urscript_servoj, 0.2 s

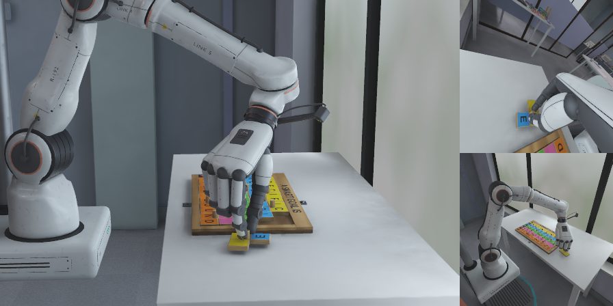R joints 17 16 103 -63 95 97, 486 -264 39, 1 0 -100, -64 -77 -1, 0, tips 22 52 177, 23 80 178, 9 62 100, -14 57 89, -30 56 81. Torso joints 304. Base. Camera 384 -1474 448, 6 97 -22, 100 -6 0
servoj([0.2914, 0.2771, 1.7935, -1.0959, 1.6607, 1.6872])
rq_move(255)
set_thumb([0.022, 0.052, 0.177])
set_index([0.023, 0.080, 0.178])
set_middle([0.009, 0.062, 0.100])
set_ring([-0.014, 0.057, 0.089])
set_little([-0.030, 0.056, 0.081])
set_torso([0.304])
set_base([0.000, 0.000, 0.0000])

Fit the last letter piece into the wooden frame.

servoj([0.2866, 0.2504, 1.7765, -1.1176, 1.7022, 1.6372])
set_thumb([0.022, 0.059, 0.175])
set_index([0.024, 0.073, 0.176])
set_middle([0.009, 0.062, 0.096])
set_ring([-0.014, 0.058, 0.085])
set_little([-0.029, 0.057, 0.078])
